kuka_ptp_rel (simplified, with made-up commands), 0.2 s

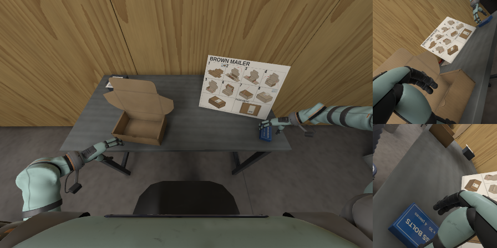R joints 67 74 -113 64 -22 57 50, 443 -448 843, 0 0 -100, 36 93 0, 75, tips 13 -4 105, 18 83 106, 4 83 105. L joints -23 17 26 134 101 -86 -24, 290 291 936, 32 -27 -91, -70 58 -42, 59, tips 13 -3 104, 18 -75 105, 4 -75 105. Torso joints 309. Base. Head 0 53. Camera 98 -1 1426, 55 0 -83, 0 -100 0

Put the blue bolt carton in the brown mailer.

R: PTP_REL {A1 -2.22, A2 -1.81, A3 0.91, A4 -2.24, A5 0.93, A6 -0.03, A7 -1.42}
R: GRIP(74.3)
L: PTP_REL {A1 -0.04, A2 0.00, A3 0.02, A4 0.06, A5 0.03, A6 0.00, A7 0.01}
L: GRIP(59.3)
